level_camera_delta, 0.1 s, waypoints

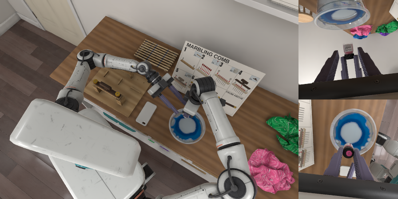R 183 781 270, 0 100 0, -52 0 -86, 30. L 152 800 300, 68 32 -66, 70 0 72, 52. Base. Camera 993, 0 92 39, 100 0 0

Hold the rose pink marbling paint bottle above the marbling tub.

R500500500499501500493 L519510480499499500500 B500500499
